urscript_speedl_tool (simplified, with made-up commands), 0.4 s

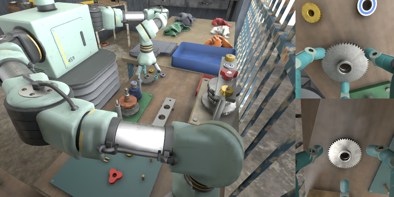R 90 446 120, 0 100 0, -72 0 69, 87, tips 0 -51 147, 45 26 147, -45 25 147. L -11 464 701, 0 100 0, 97 0 -26, 77, tips 0 47 146, 40 -23 146, -41 -23 146. Base. Camera 494, -1 66 75, 100 2 0

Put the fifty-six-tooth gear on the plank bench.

right: speedl(in_tool([0.001, 0.001, 0.046, 0.00, 0.00, 0.00]), a=5)
right: rq_move(98)
right: set_thumb([0.000, 0.000, 0.000])
right: set_index([0.000, 0.000, 0.000])
right: set_middle([0.000, 0.000, 0.000])
left: speedl(in_tool([-0.003, 0.001, 0.034, 0.00, 0.00, 0.00]), a=5)
left: rq_move(144)
left: set_thumb([0.000, 0.000, 0.000])
left: set_index([0.000, 0.000, 0.000])
left: set_middle([0.000, 0.000, 0.000])
set_base([0.000, 0.000, 0.000])
